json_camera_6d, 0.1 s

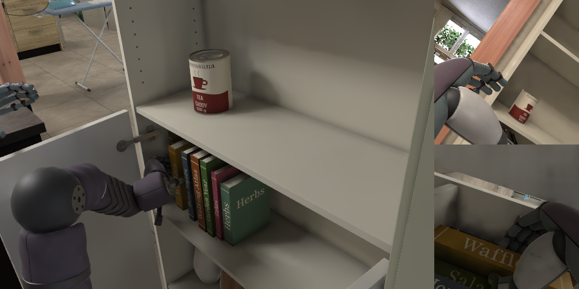R -116 94 1179, 55 -3 83, -82 -22 53, 35, tips 15 16 140, 21 67 141, 4 66 140, -12 68 136, -28 70 121. L -453 -76 899, 97 9 -21, -19 80 -56, 114, tips 15 24 137, 21 -109 141, 4 -109 141, -13 -110 136, -28 -111 118. Camera 753, -7 -88 -48
{"right": {"position": [-0.116, 0.094, 1.179], "rotation": [-0.171, 0.975, 0.145, -0.817, -0.222, 0.532], "gripper": 0.035, "thumb": [0.015, 0.016, 0.140], "index": [0.021, 0.067, 0.141], "middle": [0.004, 0.066, 0.140], "ring": [-0.012, 0.068, 0.136], "little": [-0.028, 0.070, 0.121]}, "left": {"position": [-0.453, -0.076, 0.899], "rotation": [-0.123, -0.588, -0.799, -0.195, 0.804, -0.562], "gripper": 0.114, "thumb": [0.015, 0.024, 0.137], "index": [0.021, -0.109, 0.141], "middle": [0.004, -0.109, 0.141], "ring": [-0.013, -0.110, 0.136], "little": [-0.028, -0.111, 0.118]}}

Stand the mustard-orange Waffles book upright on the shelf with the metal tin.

{"right": {"position": [-0.115, 0.094, 1.179], "rotation": [-0.172, 0.974, 0.145, -0.816, -0.223, 0.533], "gripper": 0.032, "thumb": [0.015, 0.018, 0.140], "index": [0.021, 0.070, 0.141], "middle": [0.004, 0.062, 0.140], "ring": [-0.012, 0.063, 0.136], "little": [-0.028, 0.065, 0.121]}, "left": {"position": [-0.453, -0.076, 0.899], "rotation": [-0.123, -0.587, -0.800, -0.195, 0.805, -0.561], "gripper": 0.114, "thumb": [0.015, 0.024, 0.137], "index": [0.021, -0.109, 0.141], "middle": [0.004, -0.109, 0.141], "ring": [-0.013, -0.110, 0.136], "little": [-0.028, -0.111, 0.118]}}
